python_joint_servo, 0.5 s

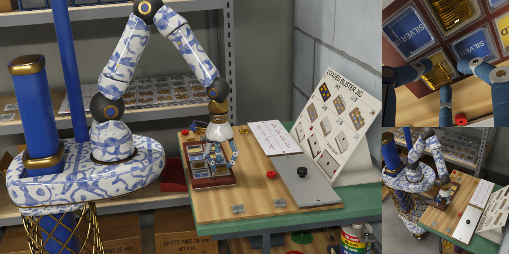R joints -15 24 -34 126 22 36 -64, 406 -87 63, -1 0 -100, 87 49 -1, 39, tips 0 -28 146, 22 13 146, -25 15 147. Torso joints 543. Base. Camera 195 -1430 766, 8 92 -39, 99 -12 -6
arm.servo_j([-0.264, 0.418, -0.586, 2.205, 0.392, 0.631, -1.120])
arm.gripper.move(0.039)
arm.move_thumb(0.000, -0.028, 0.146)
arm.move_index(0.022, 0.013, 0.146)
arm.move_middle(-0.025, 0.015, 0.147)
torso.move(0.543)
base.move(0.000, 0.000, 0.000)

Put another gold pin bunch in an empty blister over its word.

arm.servo_j([-0.250, 0.425, -0.575, 2.217, 0.403, 0.612, -1.136])
arm.gripper.move(0.024)
arm.move_thumb(0.000, -0.026, 0.146)
arm.move_middle(-0.023, 0.013, 0.146)
